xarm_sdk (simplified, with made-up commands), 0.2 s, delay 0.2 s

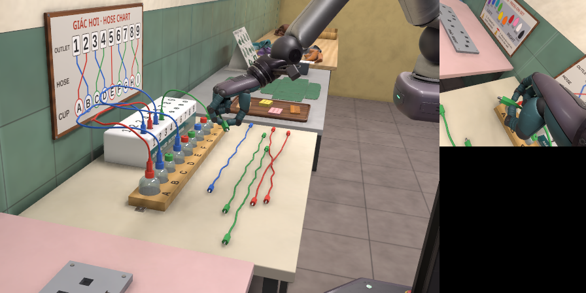R 579 382 230, 19 17 -97, 80 55 25, 2, tips 18 34 106, 18 58 108, 7 45 62, -10 43 55, -22 42 50. Base. Camera 368 1385 566, 19 -92 -35, -97 -23 6
arm.set_servo_cartesian([578.8, 381.9, 230.3, 165.3, -1.4, 125.1])
arm.set_gripper_position(18)
arm.move_thumb(17.7, 34.4, 105.7)
arm.move_index(18.4, 57.7, 107.6)
arm.move_middle(6.7, 45.2, 61.8)
arm.move_ring(-9.9, 43.1, 55.4)
arm.move_little(-22.0, 42.3, 50.5)
base.move(0.0, 0.0, 0.0)

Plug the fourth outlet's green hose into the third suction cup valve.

arm.set_servo_cartesian([596.5, 346.5, 215.3, 160.6, 15.6, 140.6])
arm.set_gripper_position(0)
arm.move_thumb(18.4, 43.5, 100.5)
arm.move_index(20.0, 48.8, 101.7)
arm.move_middle(6.7, 45.2, 62.7)
arm.move_ring(-10.1, 43.4, 55.3)
arm.move_little(-21.3, 41.4, 50.9)
